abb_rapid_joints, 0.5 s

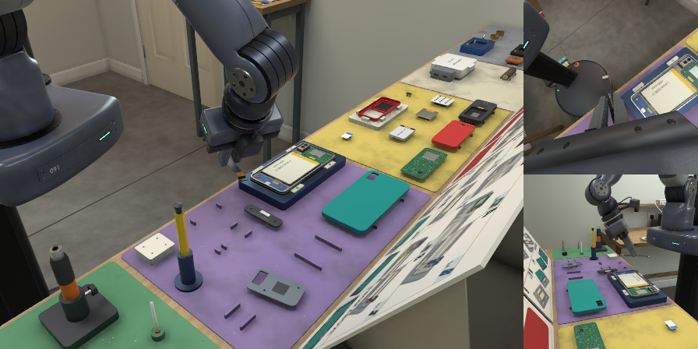R joints -2 49 90 23 67 29, 422 97 74, -41 35 -84, 66 75 0, 12. Torso joints 545. Base. Camera 713 -456 449, -33 77 -55, 92 38 -1
MoveAbsJ [-2.4,49.4,90.1,23.5,67.1,29.1], vmax, fine, tool0;
g_MoveTo 12.3;
Set_torso [545.2];
Set_base [0.0,0.0,0.0];

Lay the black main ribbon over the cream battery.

MoveAbsJ [-17.4,58.4,70.9,4.6,82.9,7.2], vmax, fine, tool0;
g_MoveTo 8.7;
Set_base [-0.1,-0.2,0.0];
